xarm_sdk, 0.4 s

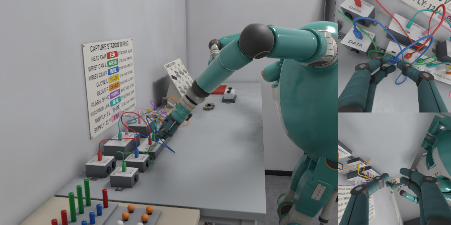R 415 -308 1005, -12 74 -67, -97 7 25, 23, tips 0 -21 145, 12 19 147, -12 19 147. L 557 306 893, 67 -3 -74, 23 -94 25, 5, tips 0 13 145, 12 -15 147, -12 -4 145. Base. Camera 229 1506 1275, 23 -94 -24, -97 -23 -3
right.set_servo_cartesian([414.6, -308.3, 1004.6, 159.8, 44.7, -108.5])
right.set_gripper_position(153)
right.move_thumb(0.0, -20.6, 145.5)
right.move_index(11.5, 19.3, 146.8)
right.move_middle(-11.5, 19.2, 146.7)
left.set_servo_cartesian([557.3, 305.7, 892.8, 161.4, -38.3, 25.6])
left.set_gripper_position(37)
left.move_thumb(0.0, 13.1, 145.4)
left.move_index(11.5, -14.7, 147.0)
left.move_middle(-11.5, -4.4, 145.5)
base.move(0.0, 0.0, 0.0)

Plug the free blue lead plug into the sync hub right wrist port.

right.set_gripper_position(152)
right.move_thumb(0.0, -19.9, 144.8)
right.move_index(11.5, 19.1, 146.8)
right.move_middle(-11.5, 19.5, 146.8)
left.set_servo_cartesian([586.1, 303.8, 881.8, 159.0, -40.8, 28.2])
left.set_gripper_position(0)
left.move_thumb(0.0, 9.2, 143.8)
left.move_index(11.5, -8.0, 145.0)
left.move_middle(-11.5, -4.7, 145.6)
